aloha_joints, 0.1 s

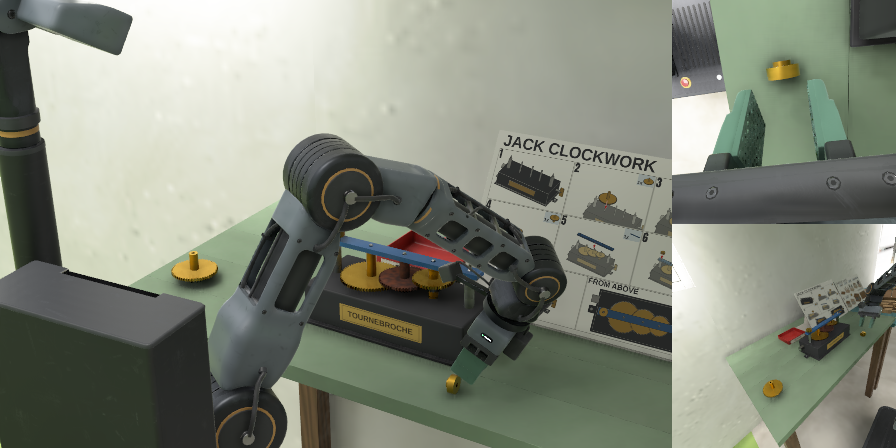R joints 38 21 107 23 71 -139, 402 -176 57, 0 47 -89, 100 1 1, 36. Torso joints 378. Base. Camera -885 -710 893, 79 46 -41, 49 -87 -3
[0.656, 0.362, 1.874, 0.401, 1.241, -2.433, 0.38, 0.378, 0.000, 0.000, 0.000]

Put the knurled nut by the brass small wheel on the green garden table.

[0.673, 0.379, 1.867, 0.425, 1.256, -2.455, 0.38, 0.378, 0.000, 0.000, 0.000]
